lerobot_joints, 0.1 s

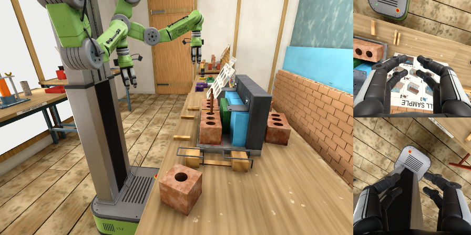R joints -92 -51 50 114 125 138 -86, 82 17 976, 4 8 -100, 57 -82 -4, 49, tips 18 -32 146, 18 32 147, -18 32 147, -18 -32 147. L joints 28 -27 84 57 63 -152 -42, 411 375 1051, 0 0 -100, -21 98 0, 19, tips 18 17 146, 18 -17 147, -18 -17 147, -18 17 146. Torso joints 831. Base. Camera 469 -831 1167, -15 90 -40, 99 15 -3
{"right_j1.pos": -91.6, "right_j2.pos": -51.5, "right_j3.pos": 49.6, "right_j4.pos": 114.3, "right_j5.pos": 124.8, "right_j6.pos": 138.3, "right_j7.pos": -86.3, "right_grip.pos": 39, "right_thumb_x.pos": 18.4, "right_thumb_y.pos": -32.4, "right_thumb_z.pos": 146.4, "right_index_x.pos": 18.4, "right_index_y.pos": 32.4, "right_index_z.pos": 146.6, "right_middle_x.pos": -18.4, "right_middle_y.pos": 32.2, "right_middle_z.pos": 146.7, "right_ring_x.pos": -18.4, "right_ring_y.pos": -32.1, "right_ring_z.pos": 146.7, "left_j1.pos": 27.9, "left_j2.pos": -27.0, "left_j3.pos": 84.4, "left_j4.pos": 57.1, "left_j5.pos": 63.4, "left_j6.pos": -152.0, "left_j7.pos": -42.3, "left_grip.pos": 15, "left_thumb_x.pos": 18.5, "left_thumb_y.pos": 17.3, "left_thumb_z.pos": 146.1, "left_index_x.pos": 18.4, "left_index_y.pos": -17.3, "left_index_z.pos": 146.8, "left_middle_x.pos": -18.4, "left_middle_y.pos": -16.6, "left_middle_z.pos": 146.9, "left_ring_x.pos": -18.4, "left_ring_y.pos": 16.7, "left_ring_z.pos": 146.4, "t1.pos": 831.5, "forward.pos": 0.0, "left.pos": 0.0, "turn_left.pos": 0.0}

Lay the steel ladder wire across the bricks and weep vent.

{"right_j1.pos": -90.8, "right_j2.pos": -51.5, "right_j3.pos": 49.6, "right_j4.pos": 114.3, "right_j5.pos": 125.2, "right_j6.pos": 138.2, "right_j7.pos": -86.9, "right_grip.pos": 39, "right_thumb_x.pos": 18.4, "right_thumb_y.pos": -32.7, "right_thumb_z.pos": 146.5, "right_index_x.pos": 18.4, "right_index_y.pos": 32.2, "right_index_z.pos": 146.7, "right_middle_x.pos": -18.4, "right_middle_y.pos": 32.4, "right_middle_z.pos": 147.0, "right_ring_x.pos": -18.4, "right_ring_y.pos": -32.0, "right_ring_z.pos": 146.8, "left_j1.pos": 27.7, "left_j2.pos": -26.3, "left_j3.pos": 84.0, "left_j4.pos": 56.6, "left_j5.pos": 63.2, "left_j6.pos": -151.8, "left_j7.pos": -42.2, "left_grip.pos": 15, "left_thumb_x.pos": 18.4, "left_thumb_y.pos": 17.7, "left_thumb_z.pos": 146.1, "left_index_x.pos": 18.4, "left_index_y.pos": -17.9, "left_index_z.pos": 146.5, "left_middle_x.pos": -18.4, "left_middle_y.pos": -16.8, "left_middle_z.pos": 147.0, "left_ring_x.pos": -18.4, "left_ring_y.pos": 16.7, "left_ring_z.pos": 146.5, "t1.pos": 831.5, "forward.pos": -31.3, "left.pos": 0.0, "turn_left.pos": 0.0}
